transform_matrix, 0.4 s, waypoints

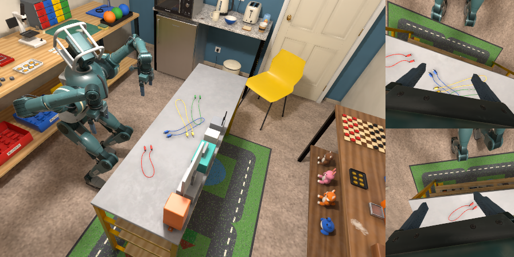R 339 -341 261, 0 0 -100, 0 100 0, 110. L 447 13 280, 0 0 -100, 0 100 0, 110. Base. Camera 937 -1056 1160, -11 69 -72, 96 26 11
right matrix: -1.000 0.001 0.000 0.339 0.001 1.000 0.001 -0.341 0.000 0.001 -1.000 0.261; gripper: 0.110
left matrix: -1.000 0.000 0.000 0.447 0.000 1.000 0.000 0.013 0.000 0.000 -1.000 0.280; gripper: 0.110
base: 0.000 0.000 0.000

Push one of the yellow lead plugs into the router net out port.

right matrix: -1.000 0.001 0.000 0.339 0.001 1.000 0.001 -0.340 0.000 0.001 -1.000 0.262
left matrix: -1.000 0.000 0.000 0.447 0.000 1.000 0.000 0.013 0.000 0.000 -1.000 0.281
base: 0.072 -0.068 -0.044
